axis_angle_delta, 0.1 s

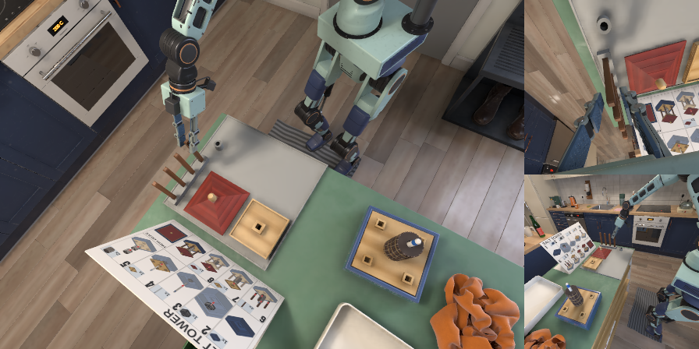R 679 -27 156, 42 14 -90, -32 95 -1, 33. Base. Camera 679 473 879, -13 -35 -93, -78 62 -13

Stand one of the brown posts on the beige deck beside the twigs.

position: -0.1 0.1 0.0; gripper: 0.0
